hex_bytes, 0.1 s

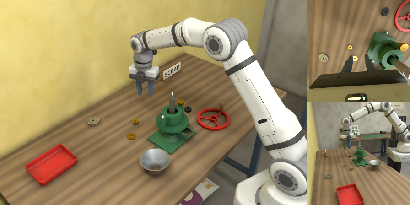R -58 715 1012, 0 100 0, 93 0 -36, 36. Base. Camera 1709, -2 60 80, 100 3 0

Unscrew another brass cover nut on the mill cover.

83E8917617F3818AA4ACC800800800
